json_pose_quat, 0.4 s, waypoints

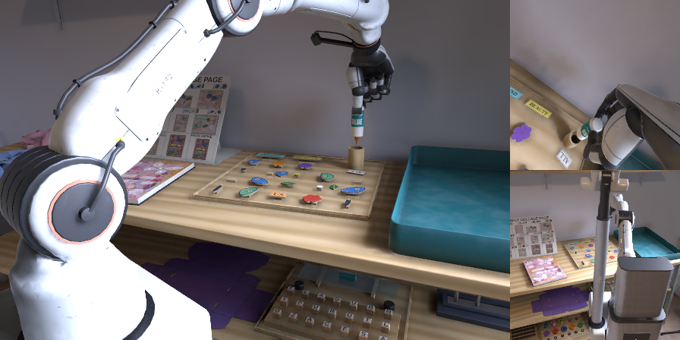R 864 42 160, 1 -1 -100, 94 34 0, 13, tips 24 42 154, 25 89 156, 9 64 89, -14 61 79, -32 60 72. Base. Camera -88 -465 353, 69 66 -31, 68 -73 -4
{"arm": {"position": [0.864, 0.042, 0.160], "rotation": [0.004, 0.573, 0.820, -0.001], "gripper": 0.013, "thumb": [0.024, 0.042, 0.154], "index": [0.025, 0.089, 0.156], "middle": [0.009, 0.064, 0.089], "ring": [-0.014, 0.061, 0.079], "little": [-0.032, 0.060, 0.072]}, "base": [0.000, 0.000, 0.000]}

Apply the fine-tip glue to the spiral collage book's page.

{"arm": {"position": [0.861, 0.043, 0.151], "rotation": [0.003, 0.573, 0.820, 0.002], "gripper": 0.000, "thumb": [0.025, 0.050, 0.152], "index": [0.026, 0.082, 0.153], "middle": [0.009, 0.064, 0.090], "little": [-0.031, 0.060, 0.072]}}
